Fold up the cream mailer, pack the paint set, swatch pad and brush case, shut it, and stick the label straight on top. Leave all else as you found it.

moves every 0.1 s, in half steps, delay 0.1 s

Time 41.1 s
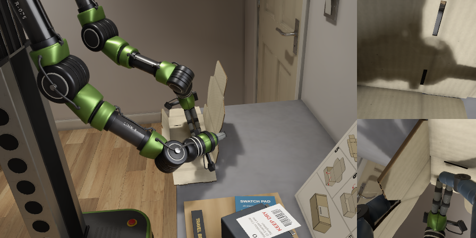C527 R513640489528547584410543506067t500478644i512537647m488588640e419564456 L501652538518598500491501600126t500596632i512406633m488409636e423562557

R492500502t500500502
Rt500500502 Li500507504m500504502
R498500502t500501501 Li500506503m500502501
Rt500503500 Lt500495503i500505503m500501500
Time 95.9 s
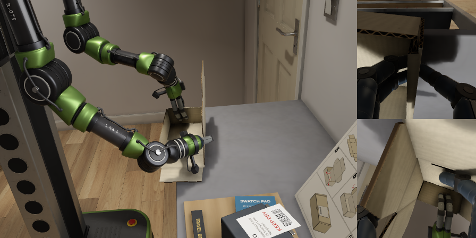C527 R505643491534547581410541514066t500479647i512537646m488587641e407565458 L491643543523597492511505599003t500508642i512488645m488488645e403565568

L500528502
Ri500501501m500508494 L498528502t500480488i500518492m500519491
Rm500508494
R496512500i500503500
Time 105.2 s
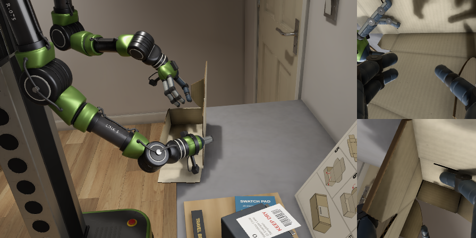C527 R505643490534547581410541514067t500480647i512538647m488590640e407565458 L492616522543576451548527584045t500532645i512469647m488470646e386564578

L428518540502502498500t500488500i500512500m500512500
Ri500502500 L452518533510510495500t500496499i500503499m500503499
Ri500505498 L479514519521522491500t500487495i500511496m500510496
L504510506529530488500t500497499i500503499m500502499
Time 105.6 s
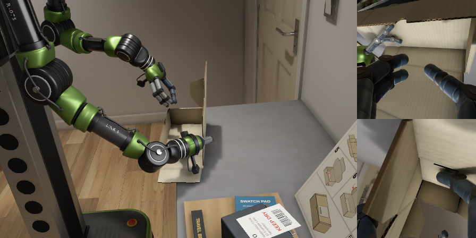C527 R505643490533547581410541513065t500480647i512535648m488590639e408565458 L481619528543577452549525583020t500519645i512481647m488482646e376560585

Ri500504498 L512508501533534486500t500488496i500510498m500510498
Ri500504498 L516508499533534486500t500482491i500515494m500515494
Ri500504499 L514506499533534484500t500503502i500499501m500498501
L514508499533536484500t500511506i500493504m500492504
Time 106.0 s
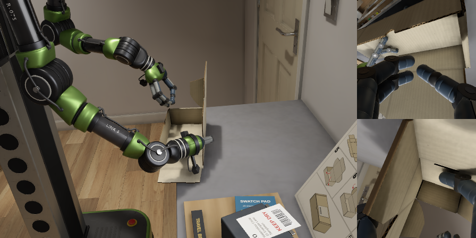C527 R505643490533547581410540514067t500480647i512538646m488590639e408565458 L482620529540581458564507576000t500505640i512492643m488493643e376560585

Ri500503501 L514508501533536484500
Ri500502503 L514508501533536484500m500496502
L514508501533534486500
Ri500499501 L514508501533534486500i500499500
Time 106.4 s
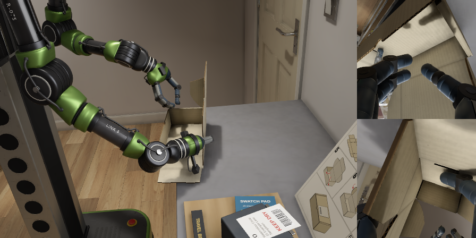C527 R505643490533547581410541514067t500480647i512538646m488590639e408565458 L484622529540585465578488561013t500515645i512486647m488485646e378561585

Ri500499501 L516506499533534484500
L516506499533536484500
Ri500501500 L514508499533536484500
Ri500502499 L514508501533536484500
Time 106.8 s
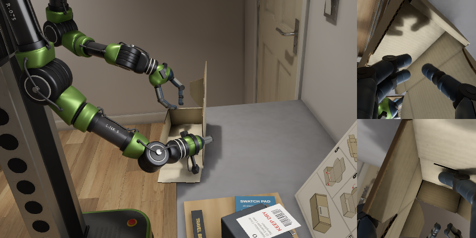C527 R505643490534547581410541514066t500480647i512537647m488590639e408565458 L487623529541587474586472541013t500516646i512485647m488485647e379561584

L514510501533534484500
L518514501533534484500
L524524499531532486500
Ri500501501 L536548500523526489500
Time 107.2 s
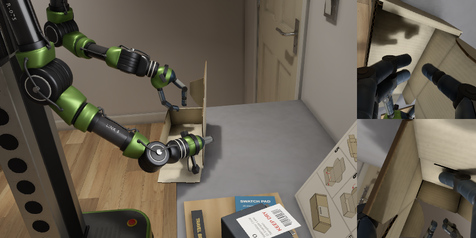C527 R505643490533547581410540513067t500480647i512537646m488590639e408565458 L489624529545588482589458517014t500516646i512485647m488485647e380562584

Ri500502501 L544568498514516493500
L546582499
Ri500503501 L538584498
R492510502 L526576499
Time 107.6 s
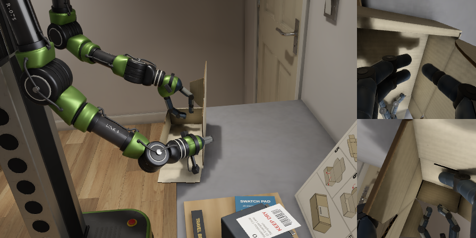C527 R505643490534547581410541514067t500480647i512537647m488590639e408565458 L496634529547587486588453502014t500516646i512485647m488485647e385563579

L514564499
L506552500
L502544500
L500530500
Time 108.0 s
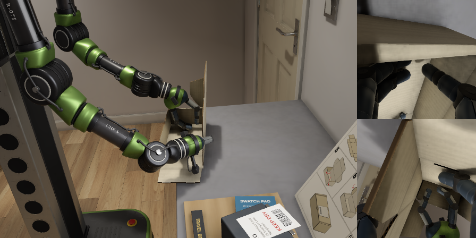C527 R505643490534547581410541514066t500480647i512537647m488590639e407565458 L499644529547587486588453502014t500516646i512485647m488485647e392565575

hold
Ri500501499 Li500493503
Li500490504
Li500488505m500494503
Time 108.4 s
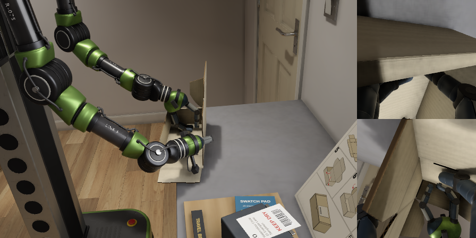C527 R504643490534547581410541514067t500480647i512537647m488590640e408565458 L499648529547587486588452502008t500516646i512493643m488489645e393565574

R494512502 Li500486506m500493503
Li500484507
Li500483507m500492504
R498506500 Li500481507m500491504
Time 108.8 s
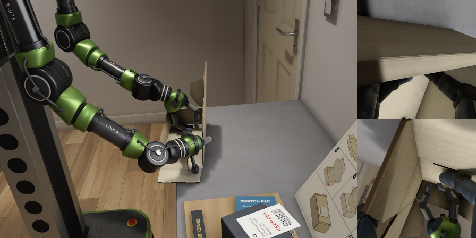C527 R505643490534547581410541514067t500480647i512538646m488589640e408565458 L499647529547587486588453502008t500516646i512492643m488489645e393565574

R504496496 Li500480507m500491504
R509488484 Li500479507m500491504
R512486465 Li500478507m500490504
R509484444 Li500477507m500490503
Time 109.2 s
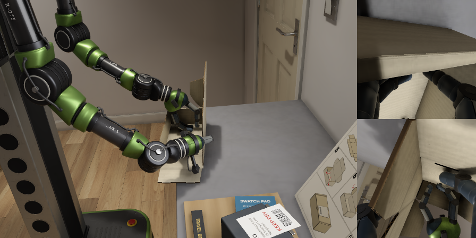C527 R505642490534548581410542513069t500480647i512538646m488594637e408565458 L499647529547587486588452502009t500516646i512491644m488487646e393565574

R504488428 Li500476507m500490503
R498492432 Li500475507m500490503
R497496452 Li500474507m500490503
Li500473506m500489503
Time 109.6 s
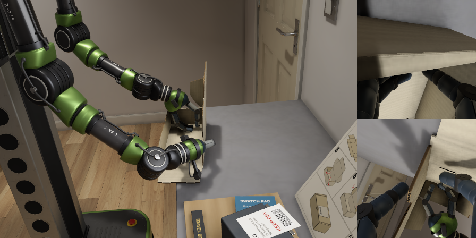C527 R506640480535547581411544513070t500480647i512538646m488597634e409565457 L500647529547587486588452502010t500516646i512490645m488487646e393565574

Li500472506
Li500471506
L502500500500500500500i500471506
Li500470506m500490503
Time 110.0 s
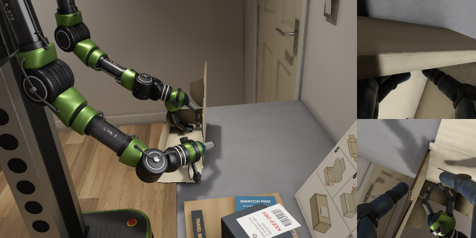C527 R505640477535547581411544513070t500480647i512538646m488597634e409565456 L500647529548587486588452502012t500516646i512489645m488485647e393565574

hold
Li500473505
Lm500495501
Lm500496501
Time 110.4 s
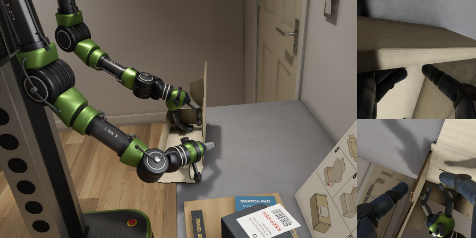C527 R506640477535548581411544513070t500480647i512538646m488597634e409565456 L501646529548587487588452501016t500516646i512484647m488481648e393565574

R497498490 Lm500498501
R495494476
R494492462500500498500 Li500476504m500499500
R492490456 Lm500500499
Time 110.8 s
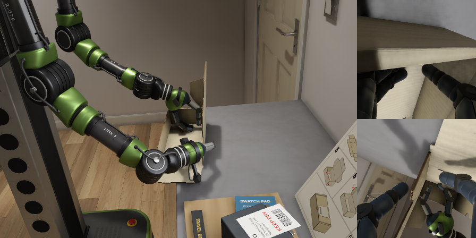C527 R505639475535548581411544513070t500481647i512538646m488597634e409565456 L501646529548587487588452501016t500516646i512484647m488481648e393565574

R492490461498510496500 Lm500501500
R491490473494526494500 Li500476505m500503500
R489488485492538494500 Li500477505m500504499
R488488491490546495500
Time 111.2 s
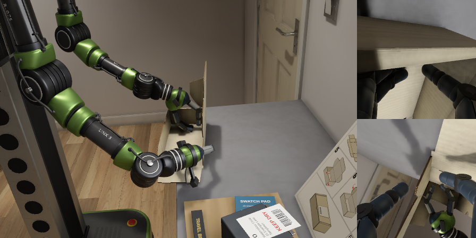C527 R504638469542548577413546518070t500481647i512538646m488597634e406565457 L501646529548587487588452501015t500516646i512484647m488482648e393565574

R488486491492548500500
R489484489492548504500
R489484487493548510500
R489482485495546516500
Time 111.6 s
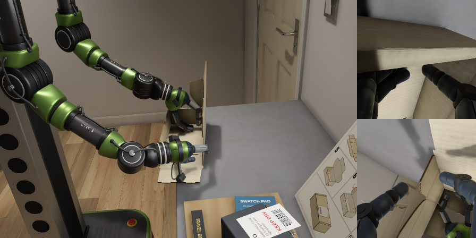C527 R503636467560551561421548538070t500481647i512538646m488598634e392565462 L501646529548587487588452501014t500516646i512484647m488484647e393565574

R487482485499544522500 Li500477505
R489480485503542526500
R489482485506538530500 Li500478504
R491482483508534533500
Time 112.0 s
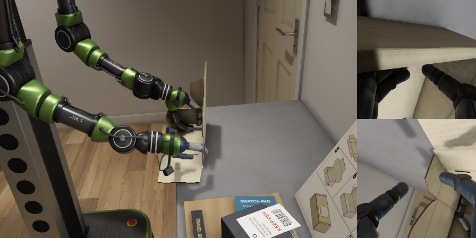C527 R502633464567559545427539556070t500481647i512538646m488598634e380563464 L501646529548587487588452501014t500516646i512484647m488484647e393565574

R491482483512530535500
R493482484516526537500
R495486488520522539500
R498492494524516541500 Li500478504
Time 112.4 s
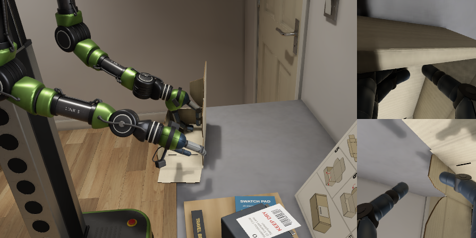C527 R501631461563568539432524569070t500481647i512538646m488598634e376561462 L501646529548587487588452501014t500516646i512484647m488484647e393565574

R504496498526512542500
R508502502528508540500
R510504505528504540500
R512508507530500540500 Li500479504
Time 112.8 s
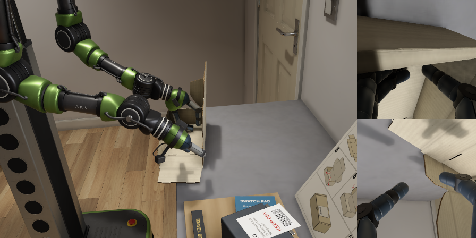C527 R501630461548575545436495577070t500481647i512538646m488598634e380563462 L501646529548587487588452501014t500516646i512485647m488484647e393565574

R512508507530496538500
R514508507532492536500
R512508507532490536500
R512508507534488534500
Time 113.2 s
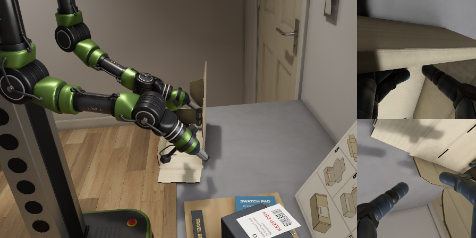C527 R502632462531574559438469572070t500481647i512538646m488598634e391564461 L501646529548587487588452501014t500516646i512485647m488484647e393565574

R508506504527490526500
R506502502
hold
R500498500
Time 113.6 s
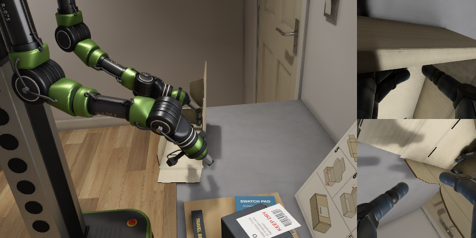C527 R504633463519569570440451564070t500481647i512538646m488598634e402565459 L501646529548587487588452501014t500516646i512485647m488484647e393565574

R498500500500500502500
R498500500
hold
hold
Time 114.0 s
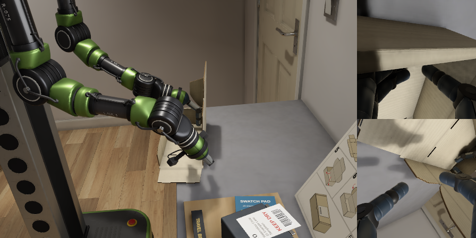C527 R504633463518569570441450563070t500481647i512538646m488598634e403565459 L501646529548587487588452501014t500516646i512485647m488484647e393565574

Li500480505
hold
R498498500
R496498500
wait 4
L496510500
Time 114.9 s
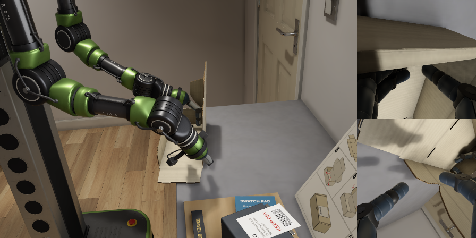C527 R503633463518569570441450563070t500481647i512538646m488598634e402565459 L500646529548587487588452501014t500516646i512485647m488484647e393565574

L496512500
hold
L496512502
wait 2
R503510524t500494500m500502497
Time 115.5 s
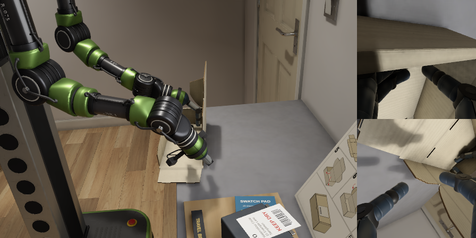C527 R503632463518569570441451563070t500481647i512538646m488598634e402565459 L500646529548587487588452501013t500516646i512486646m488484647e393565574

R505520550500498500500t500480499m500493502 L496514500i500478505
R504524568m500491504
R504520572m500493502 Li500477505
R504516570m500495502
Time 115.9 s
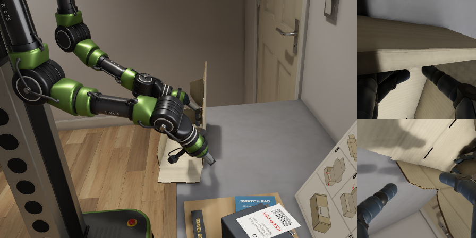C527 R504635469517569570440451563082t500465646i512538646m488591637e402565459 L500646529548587487588452501013t500516646i512487646m488484647e393565574

R500514566498500498500m500488507
R483514549491500489500m500488508 Li500475506
R464512528481502479500m500489507 L498512502
R451512515474502470500m500489504 Li500474506
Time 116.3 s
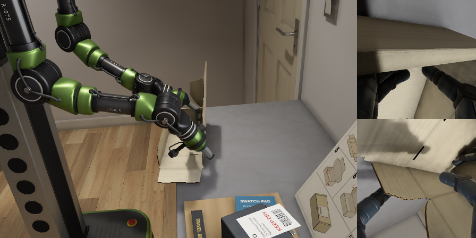C527 R503638480519570568439454564081t500461646i512538646m488579644e401565459 L500646529548587487588452501013t500516646i512487646m488484647e393565574

R445510511470504466500m500487502
R447512517468506466500m500489501
R451512525468510468500m500489500 Li500473506
R458510540471516478500m500489500
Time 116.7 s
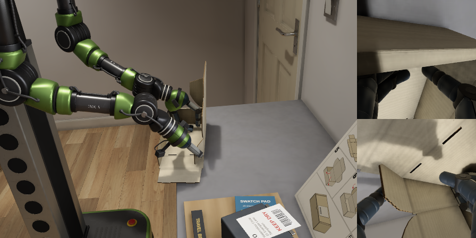C527 R495640482533577555435477572074t500460646i512538646m488564647e386564458 L500646529548587487588452501013t500516646i512487646m488484647e393565574

R465506548477522487500m500490500 L498514502i500472506
R479498555486530499500t500501500m500489500
R493492558493536512500t500501500m500489500
R508490565499536520500t500501500m500489500 Li500471506
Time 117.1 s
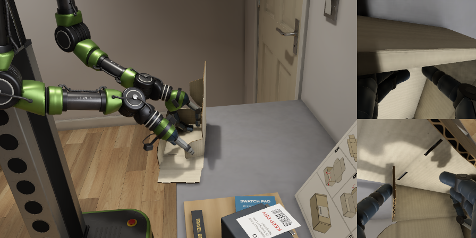C527 R489641489544580540443490582068t500459646i512538646m488551647e381562451 L500646529548587487588452501013t500516646i512487646m488484647e393565574

R520490571499534524500t500501500m500489500
R530492568499526522500t500508499i500494500m500498500 Li500470506
R539494560497520518500t500518496i500487498m500493499
R543498547497514514500t500512498i500491499m500498500 Li500469506
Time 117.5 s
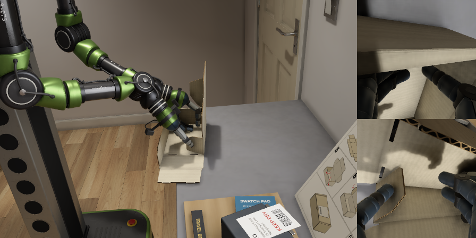C527 R492640499541585531460486591059t500463645i512535646m488541647e392564452 L500646529548587487588452501013t500516646i512487646m488484647e393565574

R540500536495512510500t500494501i500506501m500497500
R529502522t500487502
Rt500487502i500508501 Li500468506
Rt500491501
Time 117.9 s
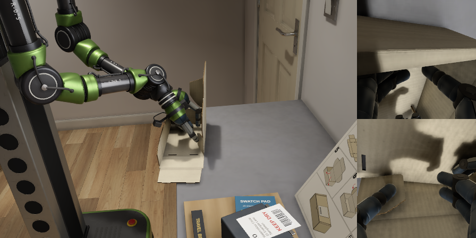C527 R498640505539588527467486593058t500462645i512536647m488538647e402565459 L500646529548587487588452501013t500516646i512487646m488484647e393565574

R502496500
R496472498t500497500 Li500467506
R490444495t500499500
R482428491504506502500t500501500
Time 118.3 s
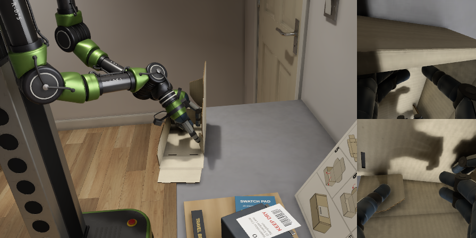C527 R498637505539588527467486593065t500456646i512538647m488538647e402565459 L500646529548587487588452501013t500516646i512486646m488484647e393565574

R475428487508512506500t500502500 L498514502
R469448480511522513500t500503499 Li500466505
R465470476515530519500t500504499
R465486474517536521500
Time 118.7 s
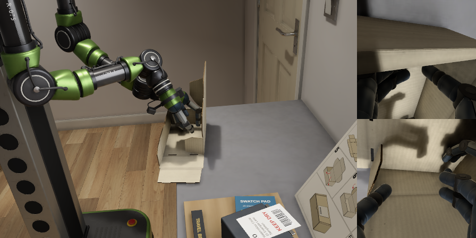C527 R494627502537588528475481595063t500458646i512538647m488538647e398565456 L500646529548587487588452501013t500516646i512486646m488484647e393565574

R463494474519538521500t500502500 Li500466505
R463496474519540521500
R463496474519540523500
R463496474519540523500
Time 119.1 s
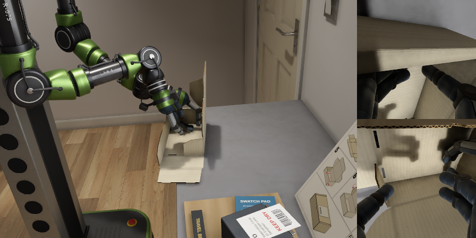C527 R487626498533589530499469595060t500461645i512538647m488538647e395565455 L500646529548587487588452501014t500516646i512485646m488484647e393565574

R463498474519538523500
R463498474519538523500
R465498474519538523500
R463498474519540523500
